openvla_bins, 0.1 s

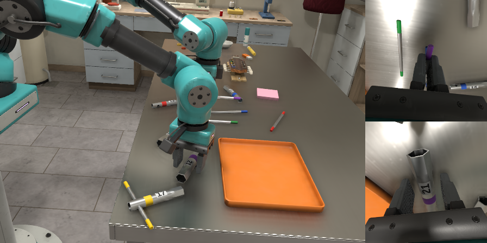R 16 98 827, -6 88 46, -93 -22 30, 46. L 68 -87 1081, -6 88 47, 4 -47 88, 7. Camera 497, 6 -88 -47

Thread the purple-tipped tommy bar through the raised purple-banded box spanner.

127 131 129 128 128 128 126 128 128 128 128 128 128 0
